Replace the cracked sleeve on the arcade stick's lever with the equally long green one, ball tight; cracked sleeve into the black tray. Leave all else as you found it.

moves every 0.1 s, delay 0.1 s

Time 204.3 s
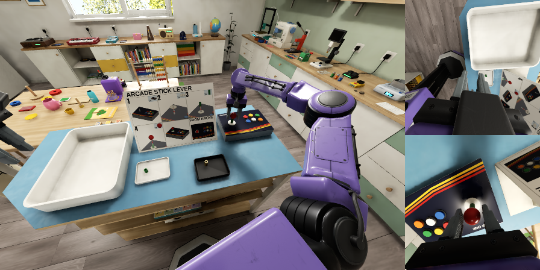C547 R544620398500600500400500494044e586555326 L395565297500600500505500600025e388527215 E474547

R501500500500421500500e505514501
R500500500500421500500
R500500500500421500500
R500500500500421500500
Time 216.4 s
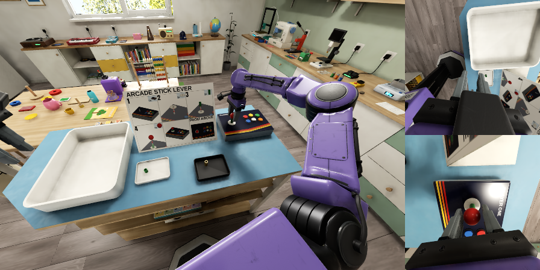C547 R544620398500600500463500593044e583549326 L395564297500600500505500600025e388527215 E474547

R501500500500440499500e507513501
R501500500500428500500
R501500500500423500500
R500500500500422500500e506514502
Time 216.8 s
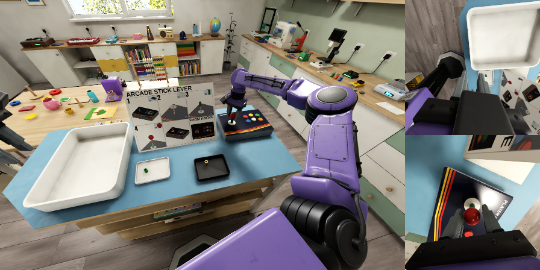C547 R544620398500600500423500563044e585552326 L395564297500600500505500600025e388527215 E474547

R500500500500421500500
R500500500500421500500
R500500500500421500500e505512500
R500500500500421500500
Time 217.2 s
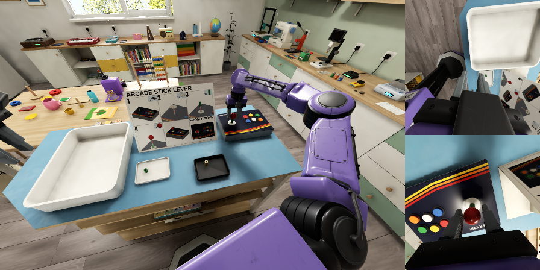C547 R544620398500600500401500483044e587556326 L395564297500600500505500600025e388527215 E474547

R500500500500421500500
R500499500500421500500e503511501
R500500500500422500500
R500500500500422500500
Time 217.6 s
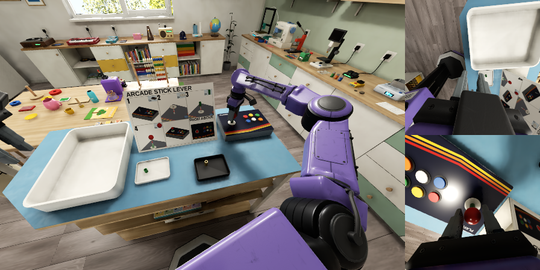C547 R544620398500600500448500414044e588559327 L395564297500600500505500600025e388527215 E474547

R500500500501421500500
R500500500501421500500e503512501
R500500499500421500500
R500500500500421500500
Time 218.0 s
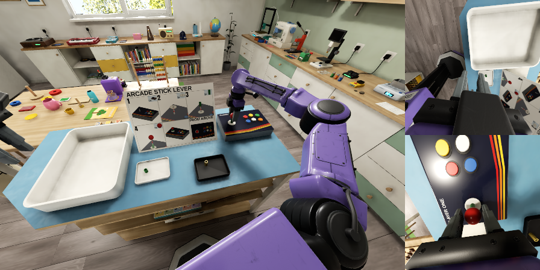C547 R544620398500600500520500402044e588562327 L395565297500600500505500600025e388527215 E474547

R501500500500421500500
R500500500500421500500
R500499500500421500500e502509499
R500500500500421500500
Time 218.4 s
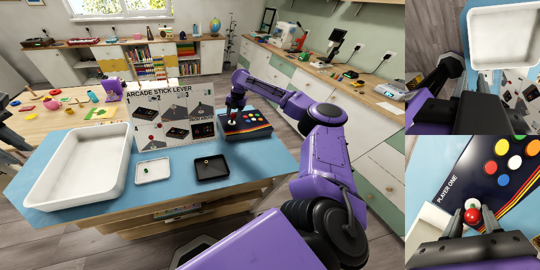C547 R544620398500600500592500461044e589565327 L395565297500600500505500600025e388527215 E474547

R500500500500421500500
R500500500500421500500
R500500500500436500500e501508500
R500500500500459500460
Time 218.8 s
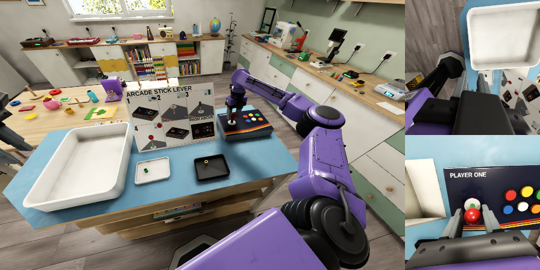C547 R544620398500600500590500544044e589567327 L395564297500600500505500600025e388527215 E474547

R500500500500480500460
R500500500500493500466
hold
hold
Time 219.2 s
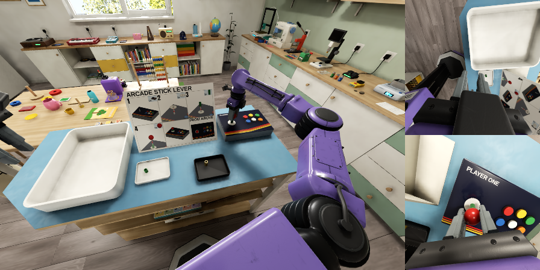C547 R544620398500600500569500573033e589569327 L395565297500600500505500600025e388527215 E474547

R500500500500515500500
R500500500500538500500
R500500500500559500500
R500500500500572500500e500494499
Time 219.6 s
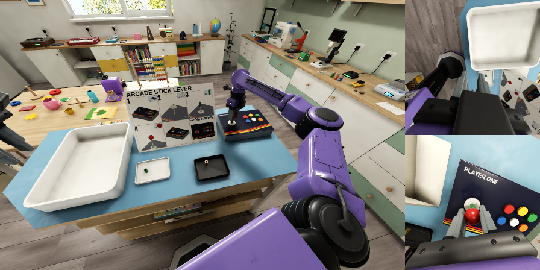C547 R544620398500600500577500563033e589568327 L395565297500600500505500600025e388527215 E474547

R500500500501577500500
R500500500501578500500
R500500500501579500500
R500500499500579500500e500493499
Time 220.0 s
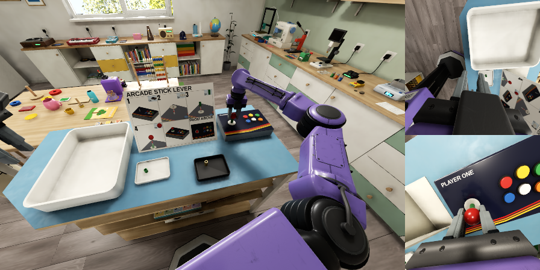C547 R544620398500600500600500500033e589566327 L395565297500600500505500600025e388527215 E474547

R499500499500579500500
R499500500500579500500
R499500500500579500500
R499500500500579500500e498492499
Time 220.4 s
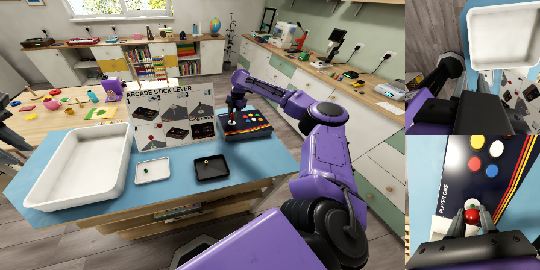C547 R544620398500600500557500418033e588563327 L395565297500600500505500600025e388527215 E474547

R499500500500579500500
R499500500501579500500
R499500500501579500500e498490499
R499500501501579500500
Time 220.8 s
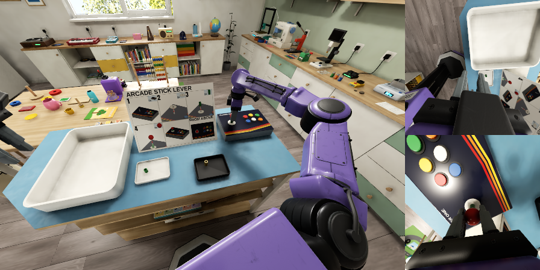C547 R544620398500600500475500403033e588560327 L395564297500600500505500600025e388527215 E474547

R499500501501579500500e498491499
R499500501501579500500
R499500501501580500500
R499500501500580500500e496490499
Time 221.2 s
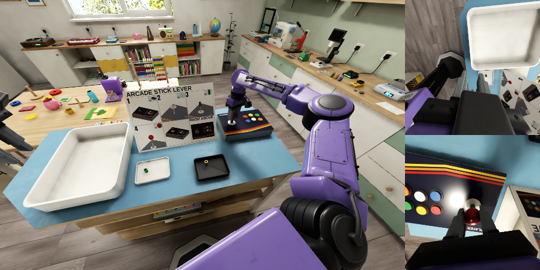C547 R544620398500600500410500456033e587557327 L395564297500600500505500600025e388527215 E474547

R499500501500579500500
R500500501500579500500
R500500501500579500500e493487499
R500500501500579500500
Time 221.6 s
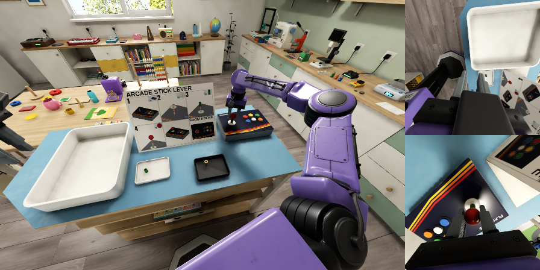C547 R544620398500600500408500539033e586553326 L395564297500600500505500600025e388527215 E474547

R500500501500564500500
R500500501500541500500
hold
hold
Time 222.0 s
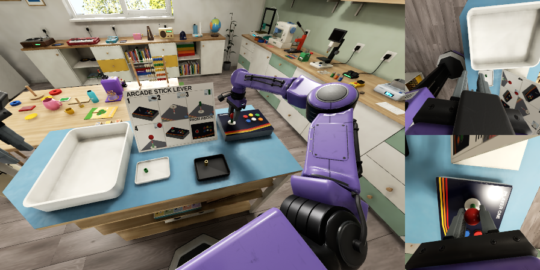C547 R544620398500600500457500590033e584549326 L395564297500600500505500600025e388527215 E474547

hold
hold
R500500501500500500511
hold
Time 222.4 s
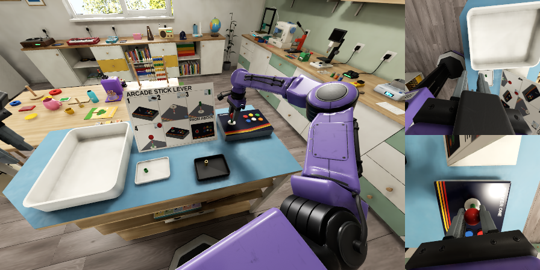C547 R544620398500600500463500593033e583549326 L395564297500600500505500600025e388527215 E474547

hold
hold
hold
R500500499500485499500e503505501
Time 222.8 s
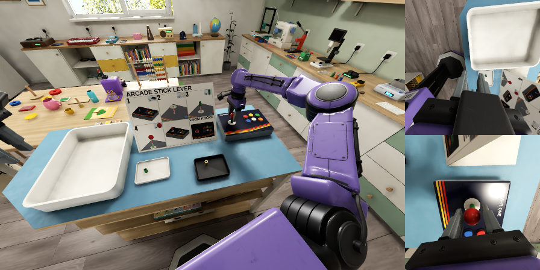C547 R544620398500600500463500593044e583549325 L395564297500600500505500600025e388527215 E474547

R500500500500462499500
R501500500500441500500
R500500500500429500500e508514501
R501500500500424500500
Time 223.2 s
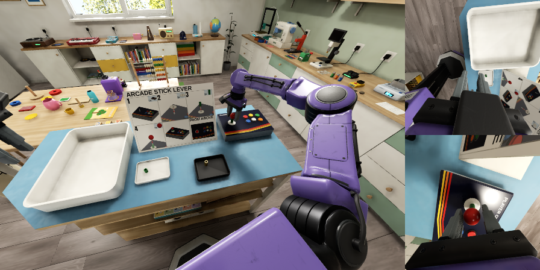C547 R544620398500600500430500571044e584551326 L395565297500600500505500600025e388527215 E474547

R500500500500422500500
R501500500500421500500e506513501
R500500500500421500500
R500499500500421500500
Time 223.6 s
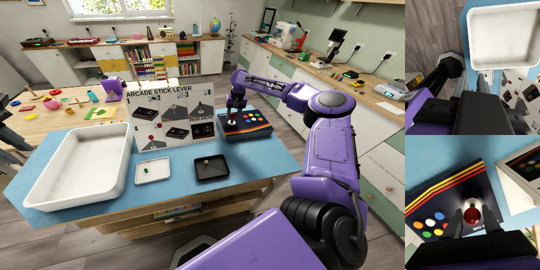C547 R544620398500600500400500505044e586555326 L395564297500600500505500600025e388527215 E474547

R500500500500421500500e504512501
R500500500500421500500
R500500500500421500500
R500500500500421500500e502510501
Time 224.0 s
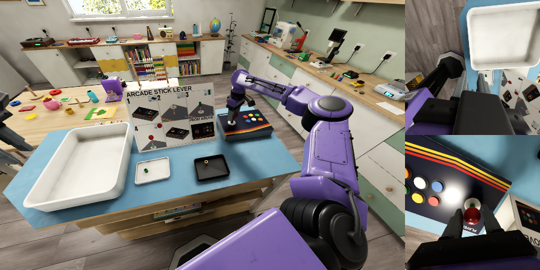C547 R544621398500600500439500421044e588559327 L395565297500600500505500600025e388527215 E474547

R500500500500421500500
R500500500500421500500
R500500500501421500500e503512501
R500500499501421500500
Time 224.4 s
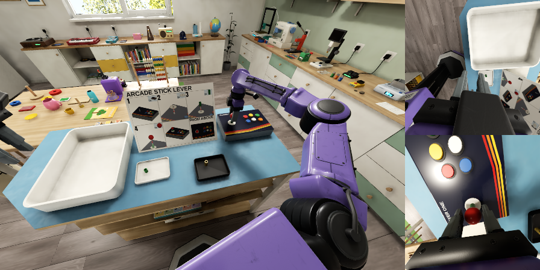C547 R544620398500600500520500402044e588561327 L395564297500600500505500600025e388527215 E474547

R500500499500421500500
R501499500500421499500
R500500500500421500500e501508500
R500500500500421500500
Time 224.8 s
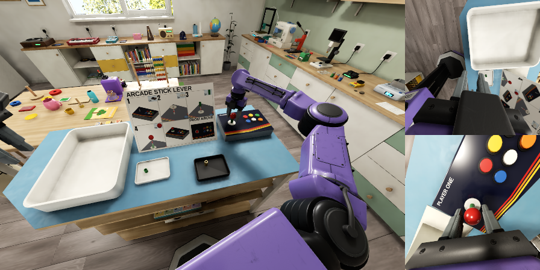C547 R544620398500600500587500451044e589565327 L395565297500600500505500600025e388527215 E474547

R500500500500421500500
R500500500500421500500e502510499
R500500500500421500500
R500500500500436500500
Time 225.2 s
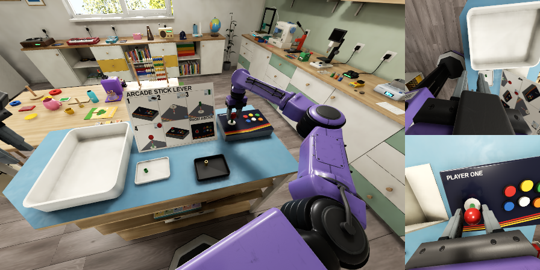C547 R544620398500600500594500534044e589567327 L395564297500600500505500600025e388527215 E474547

R500500500500459500460
R500500500500481500460
R500499500500493500466
hold
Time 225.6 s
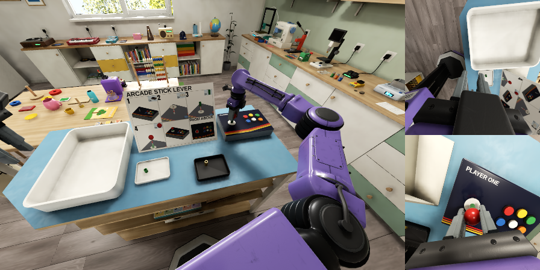C547 R544620398500600500569500572033e589569327 L395564297500600500505500600025e388527215 E474547

hold
R500499500500514500500
R500500500500535500500
R500500500500555500500e500495499
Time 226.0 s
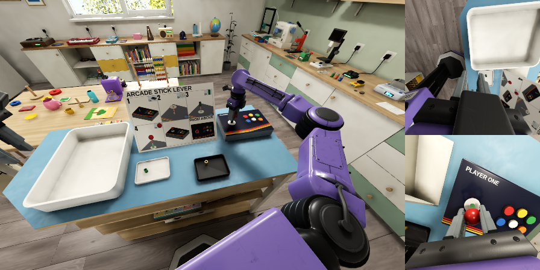C547 R544620398500600500570500571033e589568327 L395564297500600500505500600025e388527215 E474547

R500500500500566500500
R500500500500571500500
R500500500501572500500e500495500
R500500500501573500500
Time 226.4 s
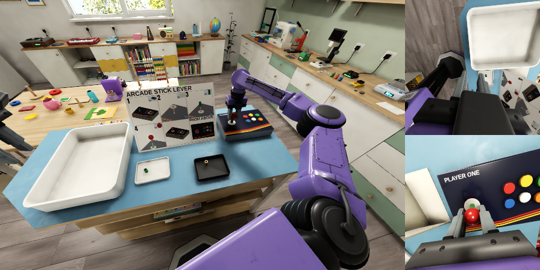C547 R544620398500600500600500506033e589566327 L395564297500600500505500600025e388527215 E474547

R500500500501573500500
R500500500500573500500
R499500500500573500500e499493499
R499500500500573500500
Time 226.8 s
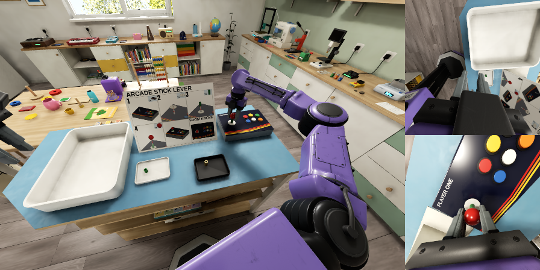C547 R544621398500600500574500433033e589564327 L395564297500600500505500600025e388527215 E474547

R499500500500573500500
R499500500500573500500
R499500500500573500500e499492498
R499500500501573500500
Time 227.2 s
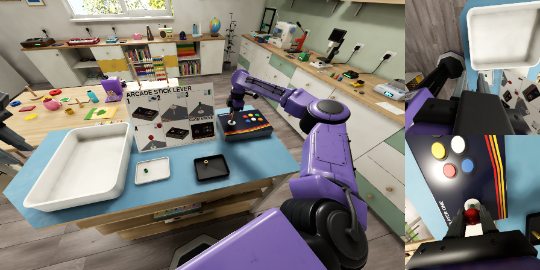C547 R544621398500600500505500400033e588562327 L395565297500600500505500600025e388527215 E474547

R499500500501573500500
R499500501501573500500e498492499
R499500501501573500500
R499500501501573500500
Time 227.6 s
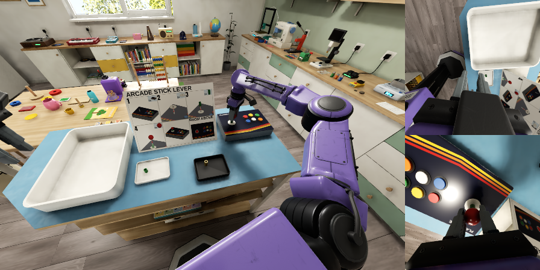C547 R544620398500600500432500427033e587559327 L395564297500600500505500600025e388527215 E474547

R499500501501573500500e497491500
R499500501500573500500
R500500501500573500500
R500500501500573500500e495490500
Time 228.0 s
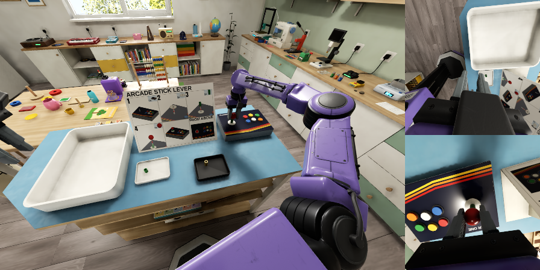C547 R544621398500600500400500497033e587556326 L395564297500600500505500600025e388527215 E474547

R500500501500573500500
R500500501500567500500
R500500501500559500500e495491499
R500500501500549500500
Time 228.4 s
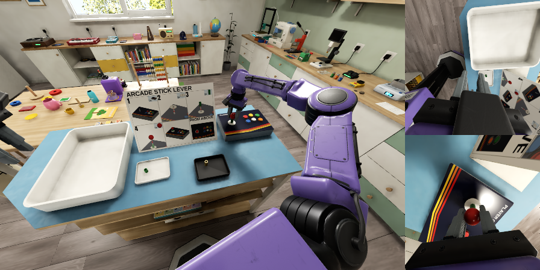C547 R544621398500600500426500567033e585552326 L395564297500600500505500600025e388527215 E474547

R500500501500540500500
R500499501500528500500
R500499501500517500500
hold
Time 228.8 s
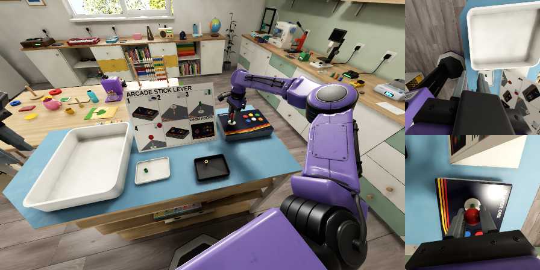C547 R544620398500600500458500591033e584550326 L395564297500600500505500600025e388527215 E474547

hold
hold
hold
R500499501500501500523
hold
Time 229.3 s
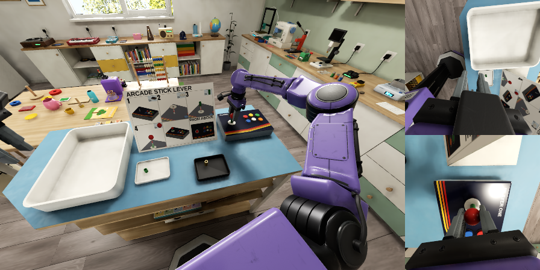C547 R544620398500600500462500593033e584549326 L395564297500600500505500600025e388527215 E474547

hold
hold
R500498499
R500487499
